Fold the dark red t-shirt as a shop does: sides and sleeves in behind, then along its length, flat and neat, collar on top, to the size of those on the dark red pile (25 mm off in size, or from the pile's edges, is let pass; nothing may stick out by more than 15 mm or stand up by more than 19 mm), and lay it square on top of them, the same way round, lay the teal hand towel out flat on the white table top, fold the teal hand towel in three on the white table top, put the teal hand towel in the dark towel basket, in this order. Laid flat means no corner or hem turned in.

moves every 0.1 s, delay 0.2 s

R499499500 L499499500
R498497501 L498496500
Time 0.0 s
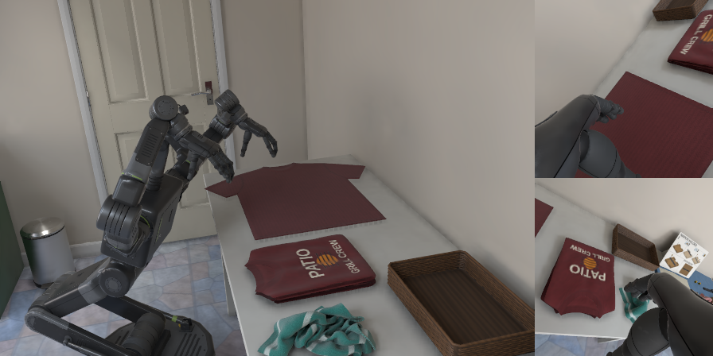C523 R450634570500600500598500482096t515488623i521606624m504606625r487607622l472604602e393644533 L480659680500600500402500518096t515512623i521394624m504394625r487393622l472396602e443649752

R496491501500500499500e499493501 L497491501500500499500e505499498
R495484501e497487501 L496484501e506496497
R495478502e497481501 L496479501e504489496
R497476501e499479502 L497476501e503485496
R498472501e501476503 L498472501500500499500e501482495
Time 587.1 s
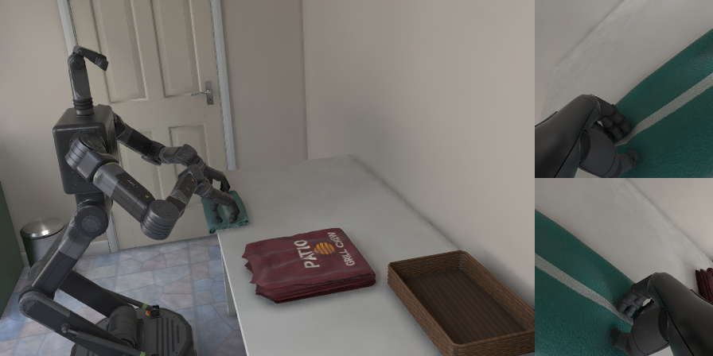C523 R445717666502600500598498520025t515528624i521567626m504568625r487561622l472563609e406672582 L434717721503600501402503480025t516471624i521431625m504432626r488437622l472435609e360684777

R497476499501500496500t500497500i500503500m500502500r500508500l500508500 L498476500500500496500m500501500
R496478499501500495500t500496500i500504500m500503500r500509500l500509500 L497478500501500496500t500504500i500498500m500497500r500491500l500492500
R494484499501500493500r500508500l500508500 L495484499501500494500
R491492499501500490500 L492491498502500490500
R486498498502500488500 L488497498502500487500
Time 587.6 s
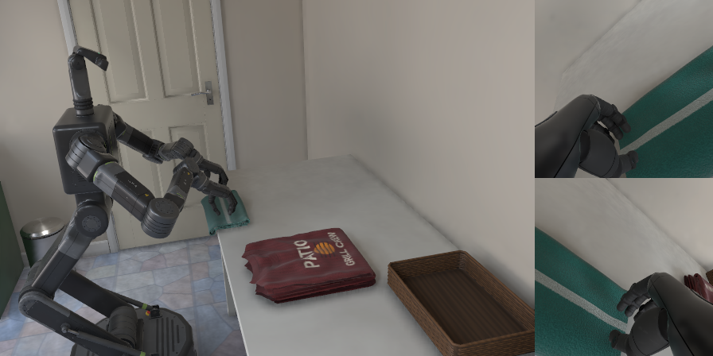C523 R444707665510600502598490520030t515524624i521569626m504569625r487569622l472571609e406670581 L433707721509600502402509480028t515475624i521430625m504432626r488433622l472432610e361683779

R482499497503500486500e489507492 L483499497502500486500m500499500
R478500496503500486500e487508492 L478499496503500486500e480506507
R475500496502500486500e485511493 L475500495503500486500
R474500496502500487500e484512494 L474500496502500487500
R475500496502500488500e485512495 L474500496502500488500
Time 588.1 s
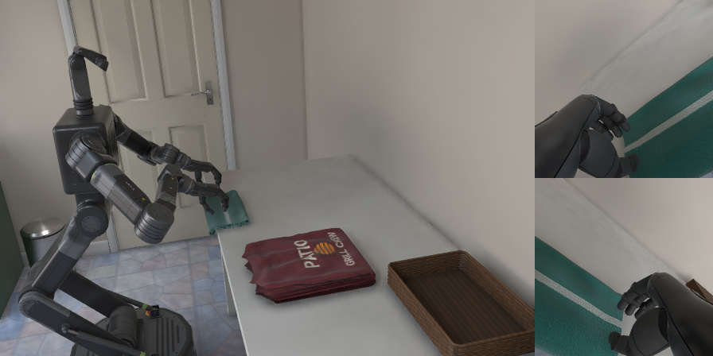C523 R438705664530595506593470519032t515523624i521570626m504570625r487571622l472573609e401673577 L427706719529595506406530481032t515476624i521429625m504430626r488429622l472428609e354685781

R479500496502500490500e487510496 L478500496502500491500
R484500497501500493500e490508498 L484500497501500493500
R490500499501500496500e494505499 L490500498501500496500
R496500500 L496500499500500498500
hold
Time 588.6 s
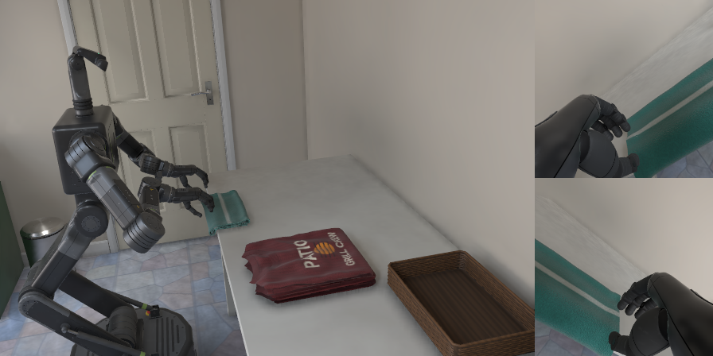C523 R426705662548587510585451517032t515523624i521570626m504570625r487571622l472573609e394679574 L415705717548587509414549483032t515477624i521429625m504429626r488429622l472428609e343689782

hold
hold
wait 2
R501500500 L501500501
hold
R501500500
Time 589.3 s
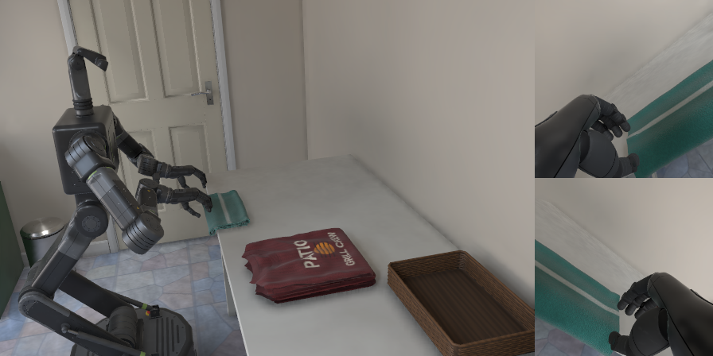C523 R426705662549587510585450517032t515523624i521570626m504570625r487571622l472573609e394679574 L415705717549587509415550483032t515477624i521429625m504429626r488429622l472428609e342689782

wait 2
R498501500500500498500t500494500i500505500m500506500r500506500l500506500 L498501499501500498500t500506500i500495500m500494500r500495500l500494500
R495503499500500495500t500489500i500511500m500511500r500511500l500511500 L495503499501500496500t500512500i500489500m500489500r500489500l500488500
R491505498501500492500t500484500i500516500m500515500r500513500l500516500 L491505498501500492500t500516500i500484500m500485500r500484500l500484499
R488506498502500490500t500482500i500517500m500517500r500515500l500515498 L488506498502500490500t500518500i500483500m500483500r500483500l501487499
R485509498502500488500t500486500i500514500m500514500r500514500l500511497 L485508498503500487500t500514500i500487500m500486500r500487499l501491498
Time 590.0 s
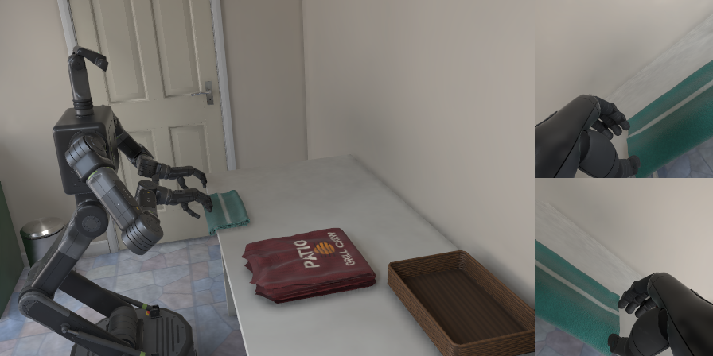C523 R425706662552585510583447517042t515518624i521575626m504575625r487576622l472578610e393680574 L414706717551585510416552483042t515482624i521425625m504424626r488424622l472422610e341689782

R485510498502500486500 L485509497503500486500
R486511498503500485500 L486511497502501485500i500497500l499496498
R487511498503500485500e489509503 L488511497502501485500r500499500l499497499
R489512498503500485500l500503499e492509505 L490512498503500485500
R492512499502500485500e492509506 L492512498503500485500l500499500
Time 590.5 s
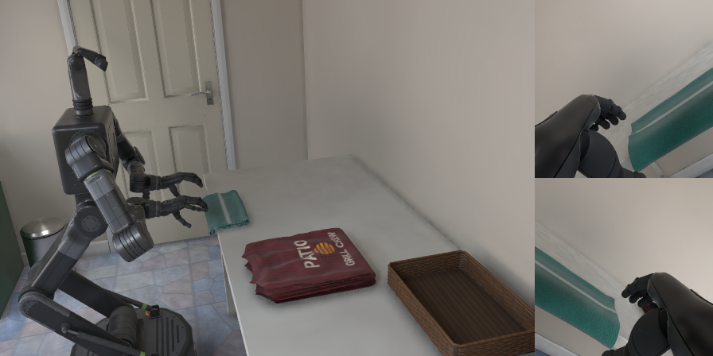C523 R419710660569571514569429514079t515500624i521594626m504594625r487594622l472593608e385686573 L408710716569571514430570486080t515501624i521406626m504406626r488406621l473407607e332692781

R495513499502501486500e492510507 L494512499503500485500
R497512500503500486500e494509509 L496512500502500485500
R498513499503500485500 L497513500502500486500
R498513500502500485500e490512510 L498513499503500486500
R498514500502500486500e485513509 L499514500503500485500
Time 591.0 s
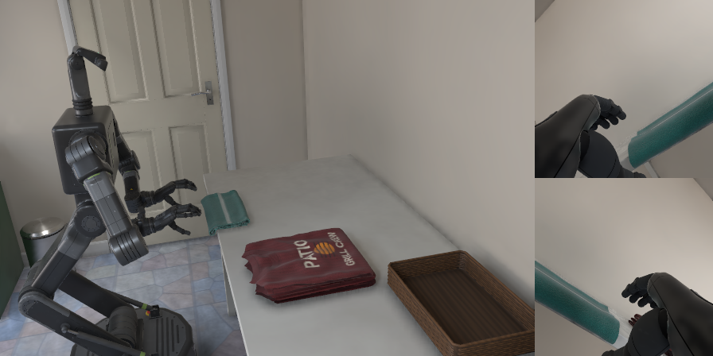C523 R415716660586549517548413509080t515499624i521594626m504594625r487595622l472596607e381690576 L404715715586548517452588491080t515501624i521406626m504405626r488405621l472404607e328694778

R499514500502500486500e483514510 L500514500502500485500
R500513499502500487500e484513510 L500513500502500487500
R500511500502500488500e485512510 L500511500502500489500
R500508500502500491500e488509509 L500508500502500492500
R501506500501500494500e491506507 L501506500501500494500
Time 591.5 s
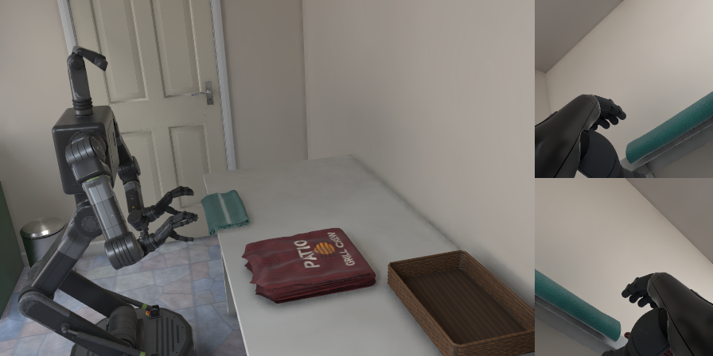C523 R414722660595524518523403505080t515499624i521594626m504594625r487595622l472596607e374697581 L403722715595523518477597496080t515501624i521406626m504405626r488405621l472404607e329699771

R501503500 L501503500
hold
R501500500
hold
hold
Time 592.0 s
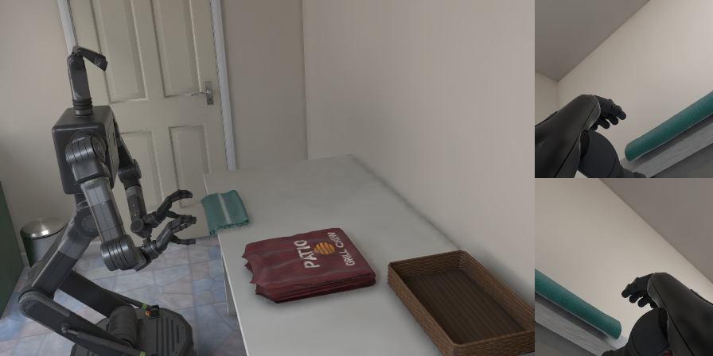C523 R414724660597514519513401503080t515499624i521594626m504594625r487595622l472596607e370700584 L403724715597514519486599498080t515501624i521406626m504405626r488405621l472404607e331701768

hold
R502500500
L502501501
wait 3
R504500501 L503499500500500499500
R507500501501500499500 L506499501
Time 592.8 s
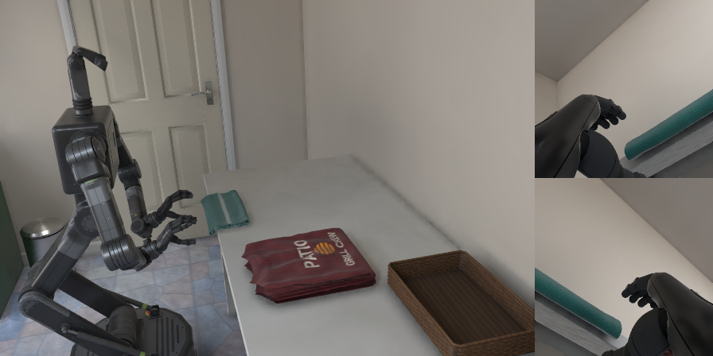C523 R414724660597514519513401503080t515499624i521594626m504594625r487595622l472596607e370700584 L403724715597514519486599498080t515501624i521406626m504405626r488405621l472404607e331701768

R511499502501500498500 L510499501500500498500
R513499503500500497500 L513500502500500497500
R516500503500500497500 L516500502501500497500
R519500503501500497500 L518500503501500497500
R520499504501500496500 L518499503501500496500
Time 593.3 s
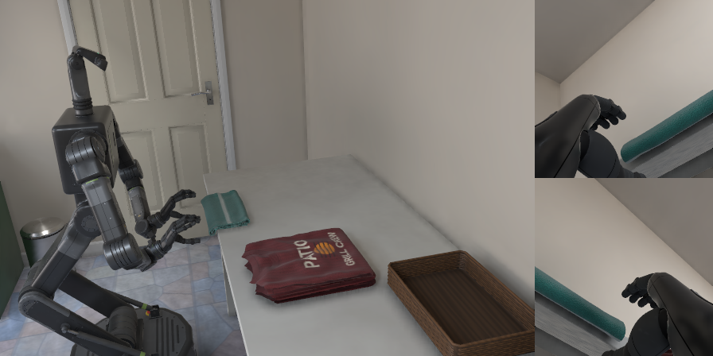C523 R420724661598510519509400502080t515499624i521594626m504594625r487595622l472596607e372700586 L408724716598510519490600498080t515501624i521406626m504405626r488405621l472404607e334701766

R519500504501500496500 L518499503500500496500
R517500503501500497500 L516499503500500497500
R515499502501500498500 L514500502500500497500
R511499502500500498500 L511499501
R508500502 L507499501501499499500
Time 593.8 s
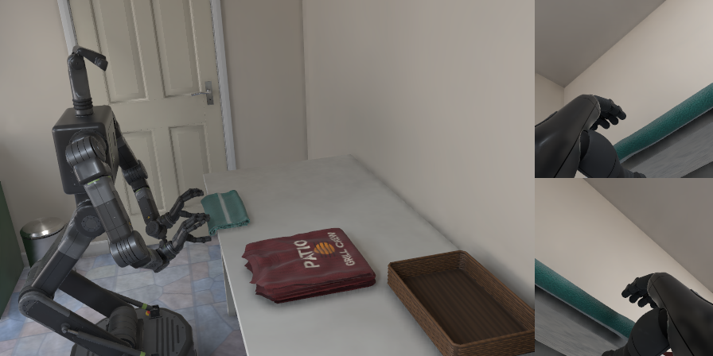C523 R428724662598504519504400500080t515499624i521594626m504594625r487595622l472596607e375700590 L416724717598504519496600499080t515501624i521406626m504405626r488405621l472404607e338701764

R504500501500500499500 L503500501
L501500500500500499500
hold
hold
hold
